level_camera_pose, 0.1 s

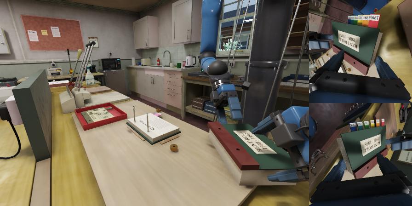R 256 221 462, -2 74 -67, -1 -68 -74, 94. L 252 215 278, -6 78 62, -8 62 -78, 94. Base. Camera 321, -1 30 95, 100 3 0
R564555365498574433499432426094 L563554319494578562492562422094 B500500500

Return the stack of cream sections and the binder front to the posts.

R564561364498574433499432426094 L563559320498575566496566425094
